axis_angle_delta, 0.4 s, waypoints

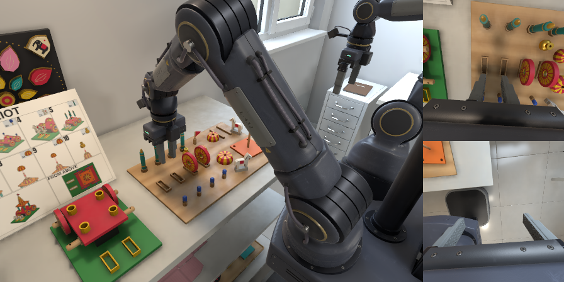R 251 -319 263, 0 0 -100, 0 -100 0, 110. L 503 221 112, 0 0 -100, 1 -100 0, 28. Base. Camera -23 580 600, 57 -59 -57, -71 -71 3

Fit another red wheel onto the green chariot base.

right position: 0.0 0.0 0.0
left position: -1.3 -8.5 -1.5; rotation: -0.92 0.26 -0.29 0.2
base: 0.0 0.0 0.0
